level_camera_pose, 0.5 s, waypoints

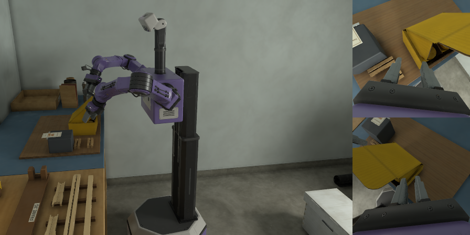R -523 548 1891, -29 82 -50, -86 0 51, 21. L -459 613 1654, -51 81 29, 49 0 87, 48. Base. Camera 741, 1 34 94, 100 -2 0
R369637723471582450414500551021 L385653664449581529549500587048 B500500500

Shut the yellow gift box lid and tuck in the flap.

R379625702481584450406500535000 L379654667450581530551500586048
